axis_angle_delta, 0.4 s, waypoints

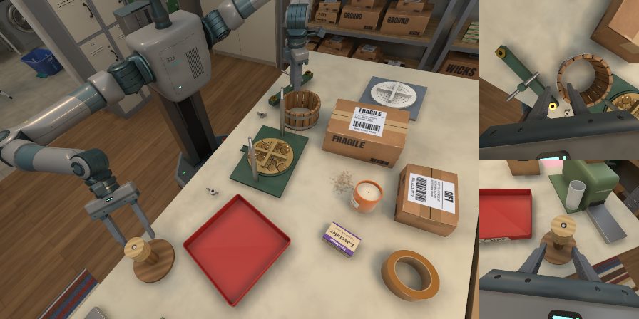R 585 -554 84, 62 -16 -77, -25 -97 0, 64. L 519 248 122, 1 0 -100, 83 -56 1, 42. Base. Camera 1027 -435 731, -52 34 -78, 68 71 -14

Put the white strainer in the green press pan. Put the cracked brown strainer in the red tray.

right position: -2.3 8.1 3.0; rotation: 0.33 0.89 -0.31 6.1
left position: 5.7 6.3 2.0; rotation: 0.26 -0.37 -0.89 12.9
base: 0.0 0.0 0.0
